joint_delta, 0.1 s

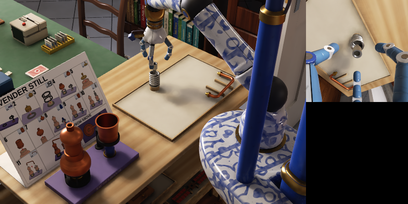R joints -26 48 -29 77 25 62 35, 612 85 154, 0 0 -100, 74 -67 0, 81, tips 0 -49 146, 43 25 147, -42 24 146. Torso joints 528. Base. Camera -781 841 1221, 68 -37 -63, -48 -88 0

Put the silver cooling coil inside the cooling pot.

R503510505503504486497478t500512500i490494500m510494500 B500500500
